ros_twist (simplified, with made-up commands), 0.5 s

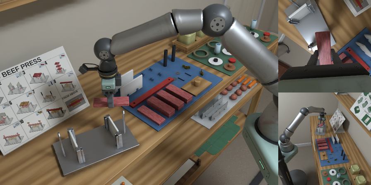R 655 -148 188, -1 0 -100, -5 -100 0, 42. Base. Camera 624 676 892, -7 -77 -63, -99 10 -1

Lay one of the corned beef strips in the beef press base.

twist: {linear: {x: 0.147, y: 0.070, z: -0.094}, angular: {x: 0.00, y: 0.00, z: 0.67}}
gripper: {position: 0.041}
cmd_vel: {linear: {x: 0.000, y: 0.000}, angular: {z: 0.000}}
